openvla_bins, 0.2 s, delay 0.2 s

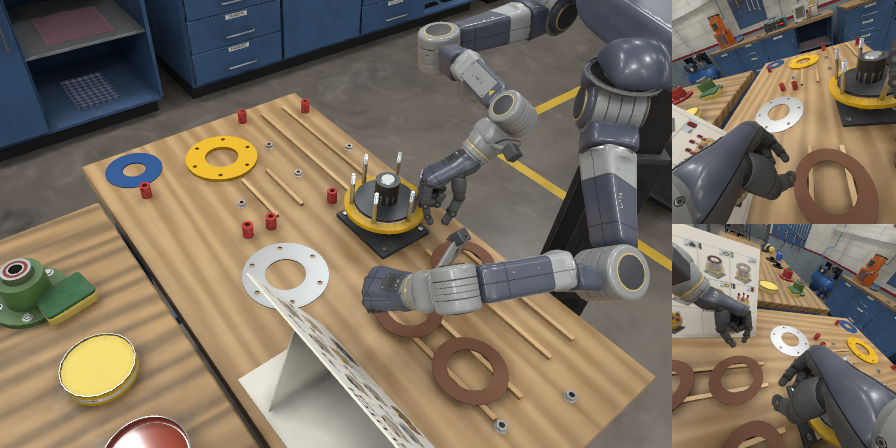R 198 -11 1076, -5 89 45, -100 -2 -6, 5, tips 15 32 124, 16 61 126, 6 44 74, -9 40 66, -21 39 59. L 97 137 1020, 8 47 88, 89 37 -28, 6, tips 15 -32 124, 16 -61 125, 6 -44 74, -10 -40 66, -19 -34 60. Base. Camera 896, 4 -72 -70

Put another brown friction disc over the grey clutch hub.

124 150 140 122 146 148 14 128 128 128 128 128 128 128 128 128 128 128 128 128 128 128 131 138 125 131 130 127 13 128 128 128 128 128 128 128 128 128 128 128 128 128 128 128 128 128 128
